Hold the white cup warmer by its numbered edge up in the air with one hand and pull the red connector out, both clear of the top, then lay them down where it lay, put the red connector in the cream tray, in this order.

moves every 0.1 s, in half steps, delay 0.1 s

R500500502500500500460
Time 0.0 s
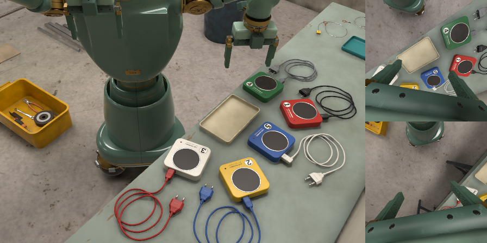C548 R445630445499600501600501508110e375590451 L549650443500600500600500509110e587609504

R503500495500502498460 L493502494500502500500
R509502486503508497460 L483504484498506500500e496504479
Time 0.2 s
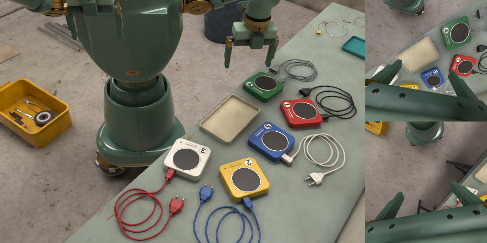C548 R445630445500600501600500508095e375590451 L549650443500600500600500508110e587609504

R519506469505516495462 L467510464496512499500e491508457
R528508453508522491500 L452516447496520501500e480504439
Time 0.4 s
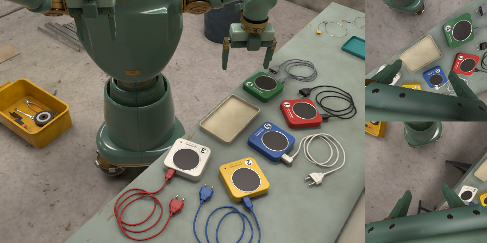C548 R446630443501600502600499504055e375591450 L547650441500600499600500505110e586609502

R535510442511526488500 L438522434496524501500e472500429
R535512440511528488500 L431522428494526501500e465498425
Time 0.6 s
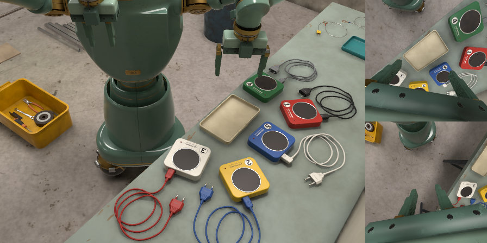C548 R450631437505600506600495494042e378593448 L541653434500600498600500497110e584609495

R531510451508524490500 L430522426494526501500e457498423
R522506464506518493500 L430524426493528503500e453504425
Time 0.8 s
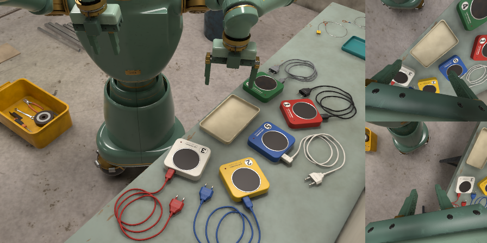C548 R454632430510599510598492484042e381596445 L533655426500600497599500487110e580609486

R513502478503510497500 L431524428493528503500e451508430
R506500493500504498500 L435522431494524501500
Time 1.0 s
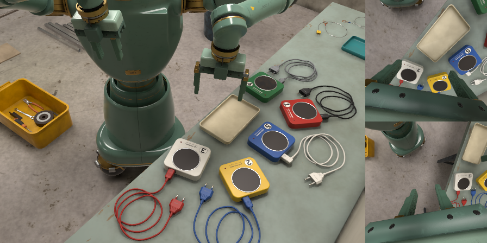C548 R456633427512599511597490478042e383597444 L525658417498600496597501476110e574609478

L446514446494520501500
L463510463494514501500
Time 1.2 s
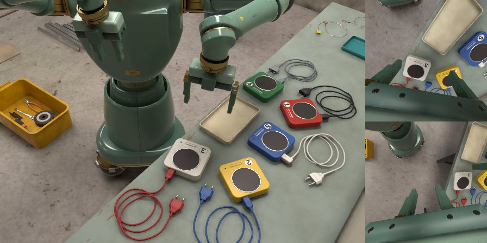C548 R457633426513599511597490477042e383598443 L518661410498600494595500468110e568610470

L480506479496508501500
hold
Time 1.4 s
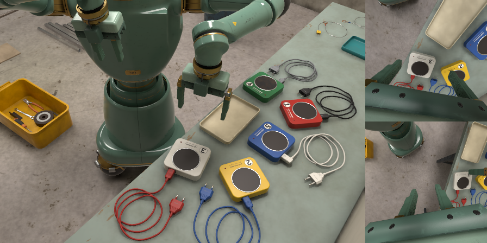C548 R457633427513599511597490477042e383598443 L515662407497600493593500464110e565611466

hold
hold
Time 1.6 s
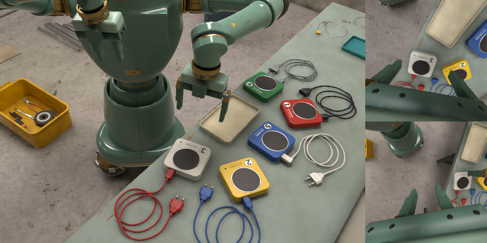C548 R457633427513599511597490477042e383598443 L514662406497600493593500463110e564611465

hold
hold
L502496502
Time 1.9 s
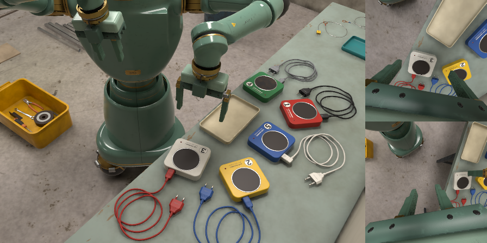C548 R457633427513599511597490477042e383598443 L514662406497600492593500463110e564611465

R500498502
L500498502
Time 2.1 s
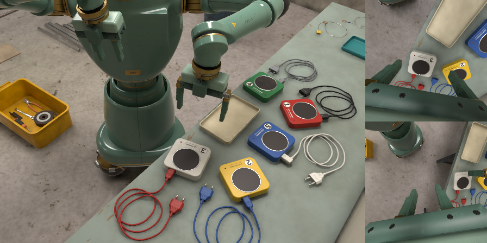C548 R457633427513599511597490477042e383598443 L515662406497600492593500463110e564611465

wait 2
R500500502 L500500502
R500510500e497510495 L500512500e505514495
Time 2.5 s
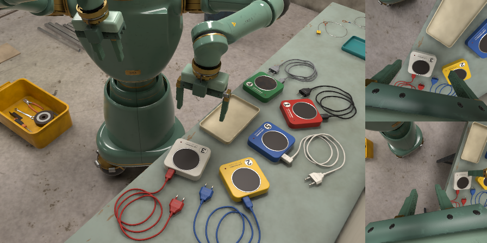C548 R457633427513599511597490477042e383598444 L515662406497600492593500463110e564611465

R498528498e496524491 L500530498e506534489
R499544496e495540485 L500546498e511550486
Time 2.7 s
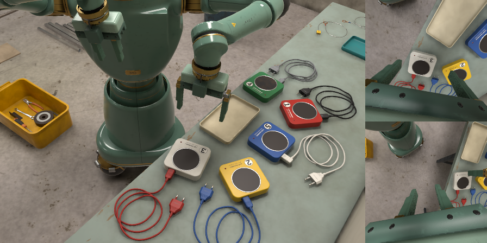C548 R457634427513599511597490477042e383599443 L514663406497600492593500463110e565612465

R501552496502500500500e494550478 L500552498502500500500e514558484
R502546500e494544480 L500544500e511550486
